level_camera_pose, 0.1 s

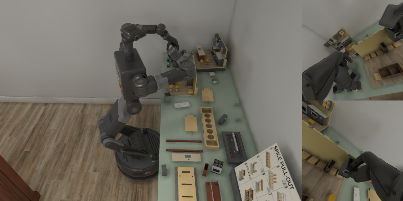R 254 1116 1493, 9 100 -2, 99 -9 -9, 0, tips 15 39 124, 24 51 126, 6 54 125, -10 43 56, -22 42 51. L 154 1054 1725, 0 100 0, -99 0 -12, 48, tips 15 -3 124, 15 -90 125, 6 -44 74, -10 -40 66, -21 -39 59. Base. Camera 2124, -2 69 72, 100 3 0
R564779623509600498599491491000t500500500i500500500m500500500r500500500l500500500 L538763681500600500401500488048t500500500i500500500m500500500r500500500l500500500 B500500500

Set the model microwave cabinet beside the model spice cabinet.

R564794625510600498599490490000t503516494i498492497m500493496l501499501 Lm500500499
